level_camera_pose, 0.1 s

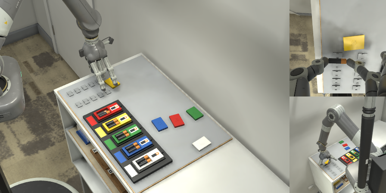R -243 1187 1401, 2 100 -3, 55 -3 -83, 46, tips 0 -36 176, 30 113 166, 0 33 178, -30 113 166. Base. Camera 1248, -2 69 72, 100 2 0
R439797600502600497555497417046t500500500i500500500m500500500r500500500 B500500500

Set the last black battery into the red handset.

R440796600502600497556497417031t500503499m500495498r500499500
